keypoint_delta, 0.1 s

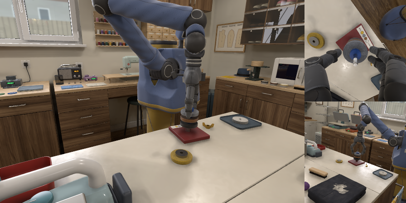R 160 242 698, -1 100 0, 28 0 96, 79, tips 0 -52 176, 15 50 178, -15 50 178. Base. Camera 1242, 0 29 96, 100 -1 0

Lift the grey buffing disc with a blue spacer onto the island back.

R500500500502499509497499491t500505500i500495500m500495500 B500500500
